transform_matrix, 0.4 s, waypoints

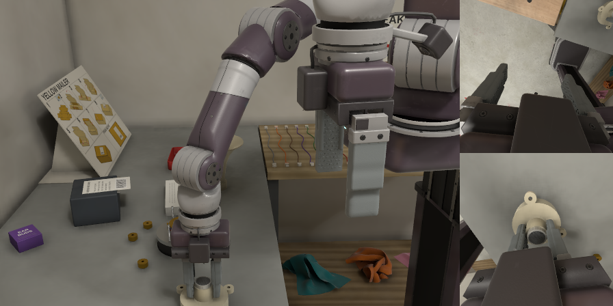R 419 181 876, 0 1 -100, 99 -13 0, 34. L 277 462 1195, -1 0 -100, 0 -100 0, 94. Base. Camera 429 900 1399, -8 -93 -36, -99 10 -3
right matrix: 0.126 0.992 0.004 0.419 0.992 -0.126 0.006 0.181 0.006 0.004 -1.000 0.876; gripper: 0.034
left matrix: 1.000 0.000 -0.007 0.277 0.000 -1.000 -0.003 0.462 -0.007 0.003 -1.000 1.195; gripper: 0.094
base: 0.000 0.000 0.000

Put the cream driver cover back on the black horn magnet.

right matrix: 0.299 0.954 0.004 0.431 0.954 -0.299 0.006 0.094 0.007 0.003 -1.000 0.939; gripper: 0.025
left matrix: 1.000 0.000 -0.006 0.277 0.000 -1.000 -0.001 0.461 -0.006 0.001 -1.000 1.195
